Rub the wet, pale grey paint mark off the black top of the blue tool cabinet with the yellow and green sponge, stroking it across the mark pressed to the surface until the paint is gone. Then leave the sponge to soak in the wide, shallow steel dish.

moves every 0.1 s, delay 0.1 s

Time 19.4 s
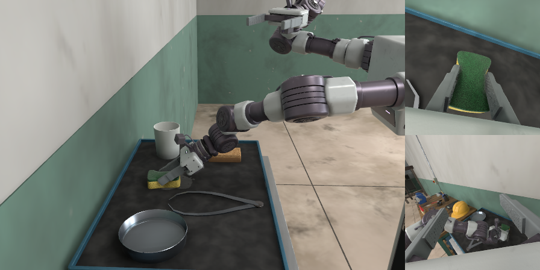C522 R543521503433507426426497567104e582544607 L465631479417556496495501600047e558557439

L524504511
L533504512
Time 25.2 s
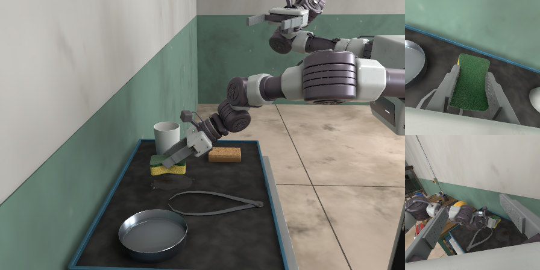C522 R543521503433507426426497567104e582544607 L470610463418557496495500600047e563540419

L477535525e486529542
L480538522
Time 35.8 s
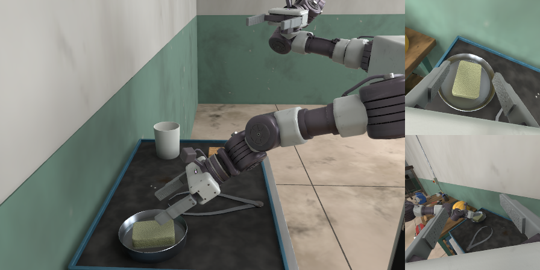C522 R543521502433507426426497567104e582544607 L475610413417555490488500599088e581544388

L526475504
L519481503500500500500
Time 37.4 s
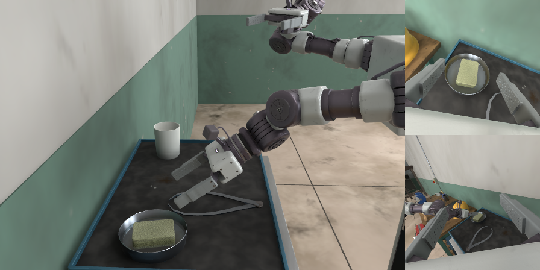C522 R543521502433507426426497567104e582544607 L484600414417554490488500599104e589538382

hold
hold
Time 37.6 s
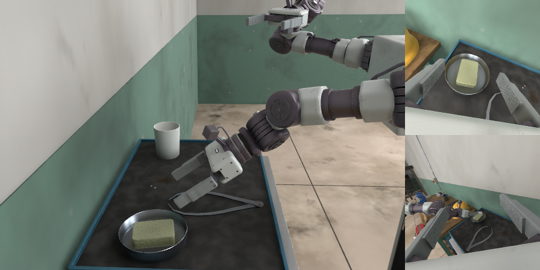C522 R543521502433507426426497567104e582544607 L484600414417554490488500599104e589538382

hold
hold
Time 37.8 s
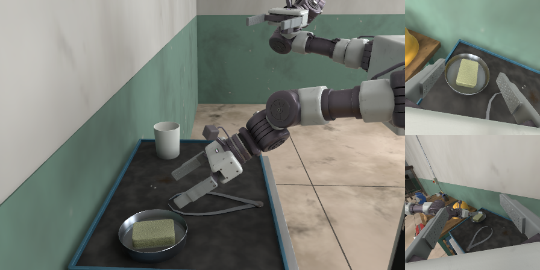C522 R543521502433507426426497567104e582544607 L484600414417554490488500599104e589538382

done
